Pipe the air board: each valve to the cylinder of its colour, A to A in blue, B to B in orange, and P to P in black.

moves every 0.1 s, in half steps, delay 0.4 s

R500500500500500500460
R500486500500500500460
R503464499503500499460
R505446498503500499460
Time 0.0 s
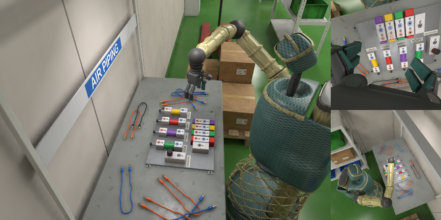C540 R530705531499600500439500421112e600655628

R508436498500500500462
R504450500498500499500
R503478499
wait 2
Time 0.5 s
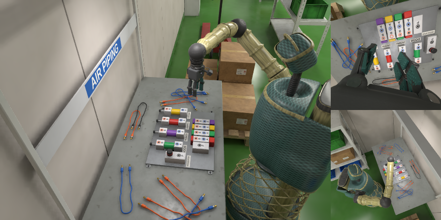C540 R531694530500600501439501421031e603651626

hold
B496500501
B487500505
B474500509
R505496496 B462500513
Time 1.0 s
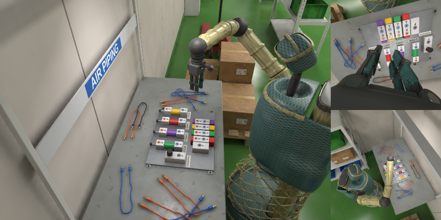C540 R532692530500600500439500421030e603650626

B452499517
B445499520
B440499520
B439499521
B441499520
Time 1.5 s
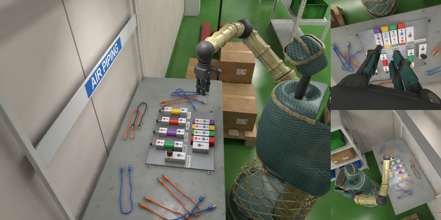C540 R542692518500600500441500419030e609650618

B445499518
B453499516
B463499512
B475500507
B489500503
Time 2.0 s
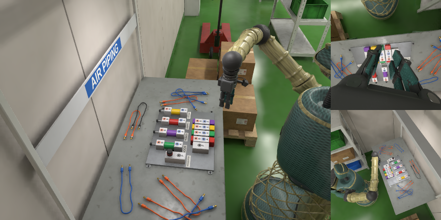C540 R568692490500600500448500415030e626650595

B499500506
B505500515
B510500528
R500500496 B513500540
B516500550
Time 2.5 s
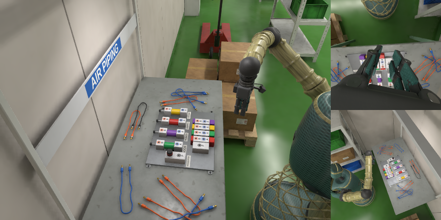C540 R580691478500600500451500413030e637650583

B519501558
R499500497 B522501566
B524501571
B524501574
B524502576
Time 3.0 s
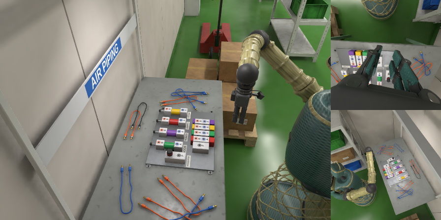C540 R574692459500600500466500406030e612650572

B524502575
B523501570
B522501565
B519501559
B516501550
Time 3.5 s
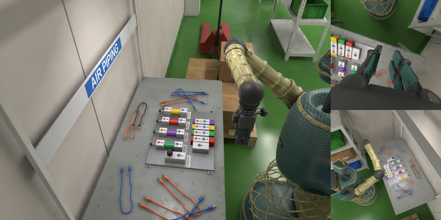C540 R570692428500600500491500400030e583650550

B513501539
R501498503 B509500527
B505500515
R500498504
hold
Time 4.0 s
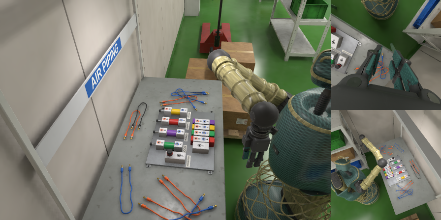C540 R574692401500600501514501401030e557650521

hold
R501500498
hold
hold
hold
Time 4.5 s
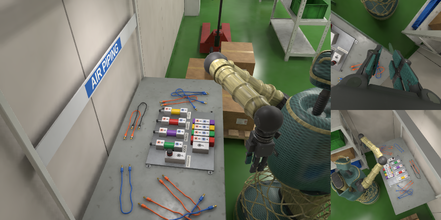C540 R575692398500600500518500402030e552650514

R489504512506510494500
R473510529514520487500
R455516546517528480500
R440522561519534476500
R429526573519538472500
R422528579519540472500
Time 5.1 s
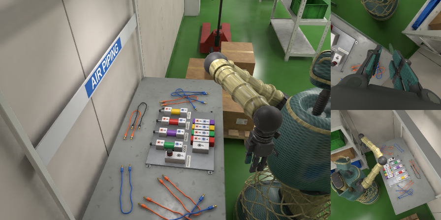C540 R573692399503600503512503401030e551651516

R418528581517540473500
R418526583512540473500
R416528582510540473500
R414528581508538477500
R415528579505538478500
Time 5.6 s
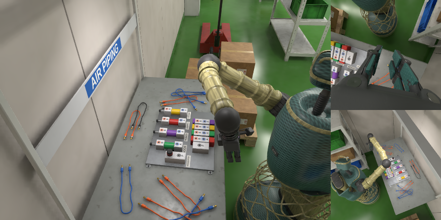C540 R557698416528595514484519403030e545659527

R413526578501540478500
R410526579497540480500
R410526579495540484500
R411524578493540487500
R410524577490540488500
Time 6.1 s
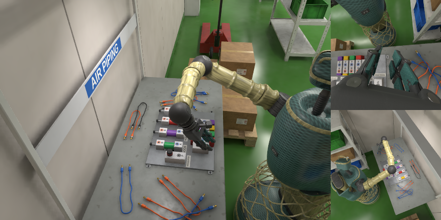C540 R534706439555583505456534417030e540673550

R407526577489538492500
R407526577487538495500
R410524577485536499500
R411526578484536501500
R412530580485534503500
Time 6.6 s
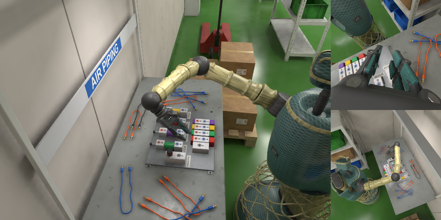C540 R508713462564573476433538437030e541686573

R411530582486532506500
R413532583485530508500
R416534582486530509528
R418536583488528510500
R418536586487526511500
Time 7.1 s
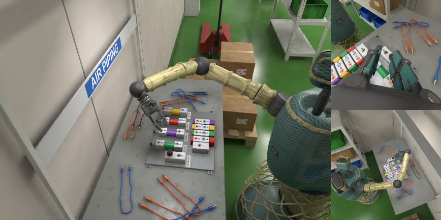C540 R480721487550565443414531460030e547699594

R420540587487526511500
R423542586489526512500
R424544584488526514500e515546528
R426546581487528516500e516550529
R435552572489530517500e522546535
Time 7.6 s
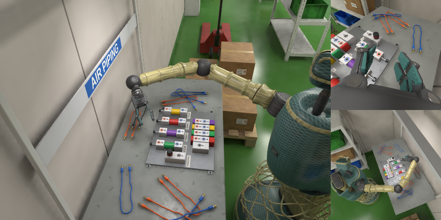C540 R459730509529560425404521479058e551707603

R448554556489528517500
R469550533493522514500
R486546513495516509500
R497526501497508505500
hold
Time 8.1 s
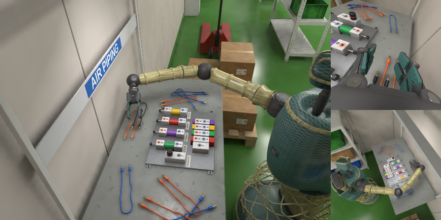C540 R437745534498552414400506506058e556721613

hold
hold
hold
R500498496
hold
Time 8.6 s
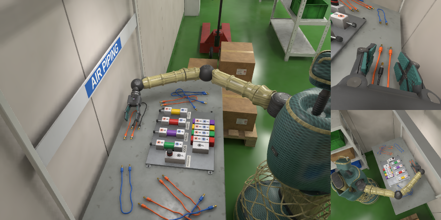C540 R434753538487548413401500515058e559725616

hold
R502498496
hold
R501498498
R500502504497502501472
R500506513492504502500
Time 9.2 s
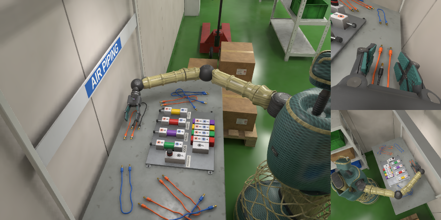C540 R434753537487548413401500515058e559725616

R501516516492504502500e512534515
R501528507e506538506
R501534498
R502526496
R501518498
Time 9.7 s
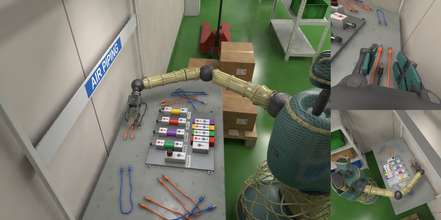C540 R434754539484545412401500517029e560729618

R501518498
R501514498
R501508498
R501504498500500500470e498510499
Re498510499
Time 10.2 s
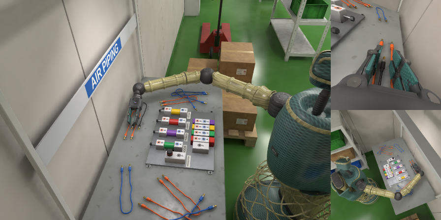C540 R434762540484544412402500518030e560733618

hold
R500504500
R504492500505498503500
R508472502512494504500
R524454506523488508500
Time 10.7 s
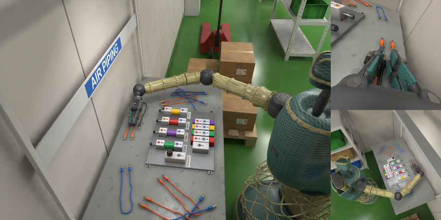C540 R434763540484544411402500518013e560735618

R546450511532484512500
R572452518539480516500
R594456523545476517500
R608458523548474516500
R612460519548472516500
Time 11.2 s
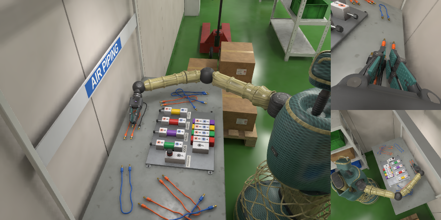C540 R436758540487551415401495513013e561730619

R614464511550472517500
R614466499550472517500
R610468477549474515500
R601470450549474515500e502470496
R587476422544476514500e479468480
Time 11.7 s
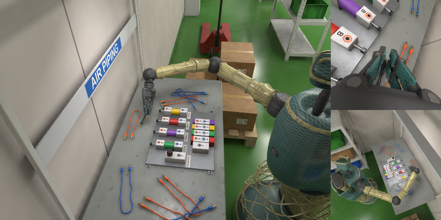C540 R462747546491580440403479486013e575717630

R573480401538480513500e458458460
R562484388533482511500e442452442
R549486381528484508500e432448428
R541490379525486509500e428446414
R536492376523488508500e428446405
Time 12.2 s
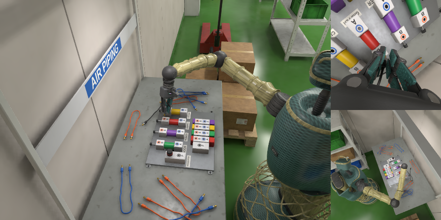C540 R490739536486597478414477454013e580708633

R534494376521488507500e429446395
R531496374520488509500e432446385
R528498375520486509500e435452375
R525504375522486509500e441454364
R521516384522488509500e449460365
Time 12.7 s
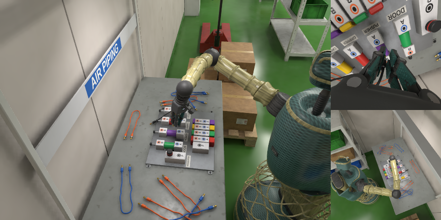C540 R504735500478597505425486436013e558691606

R514534401524486510500e457474371
R507546436520488509500e468494406
R498552474512494504500
R494540499504498502500
R495518504
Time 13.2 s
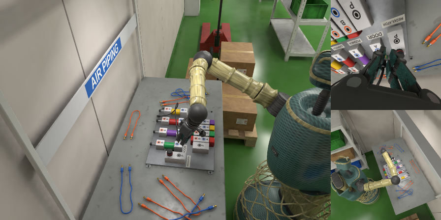C540 R510736470469593520433494426013e545680577

R501502498500498500500
hold
R499500502
R499500502
hold
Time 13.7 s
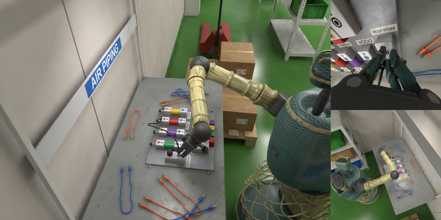C540 R510747462464589528437500422013e539681564

R503502499
R502508501
R502512501
R500514500
R500514500498500499500
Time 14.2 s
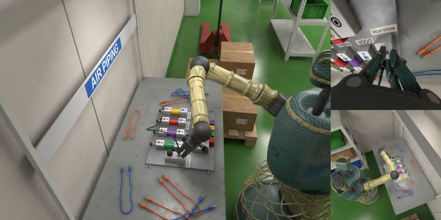C540 R510747461464589528438500421013e539681564

R500516500
R500526500496500495500
R499536502496500491500
R496546503
R493552505493502487500
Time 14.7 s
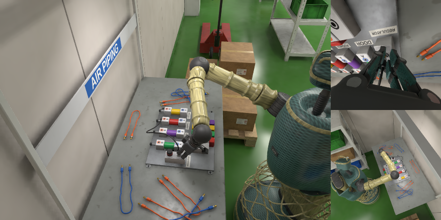C540 R510750461464589528438499422013e539682564

R491552509491502486500
R491542509
R493532505497500494500
R495516504501500498500e496512503
R495506504503500499500
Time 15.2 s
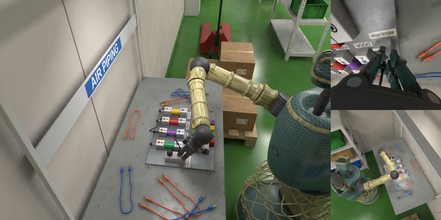C540 R511752461465590527438499422014e538684564

R495500504502500501500
R498498504
R500498500
hold
hold
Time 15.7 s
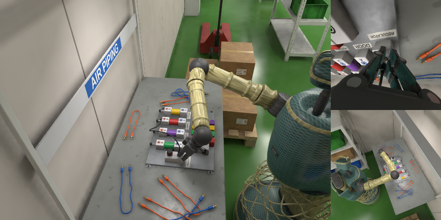C540 R511753461464589528438500421013e538684564

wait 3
R500500500
hold
hold
R501490503
R500482504
R499478502
R500480500
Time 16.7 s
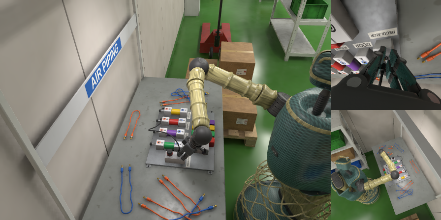C540 R510752461464589528438499421013e538683564

R501488498
hold
hold
R501488498497510496500
R501480498496520491500e507478490
